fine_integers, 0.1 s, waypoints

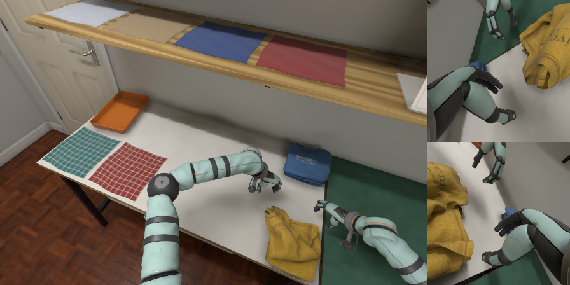R 590 -116 896, 13 12 -98, 71 68 18, 44, tips 13 11 104, 18 67 105, 4 67 105. L 614 93 904, 0 0 -100, -47 89 0, 46, tips 12 -10 104, 18 -68 105, 3 -68 105. Base. Camera 119 157 1641, 64 22 -74, 37 -93 5
58965,-11641,89640,12081,28130,2498,4373,1252,1106,10428,1767,6736,10533,367,6743,10544,61385,9308,90413,7524,-30490,-20,4581,1241,-996,10435,1756,-6842,10528,336,-6834,10498,0,0,0

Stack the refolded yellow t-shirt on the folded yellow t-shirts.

59410,-11676,90240,10004,29068,2579,4465,1240,1128,10430,1763,6665,10529,375,6663,10538,61382,9332,90406,7493,-30506,2,4554,1250,-969,10434,1752,-6876,10528,339,-6890,10502,-31,-67,-2
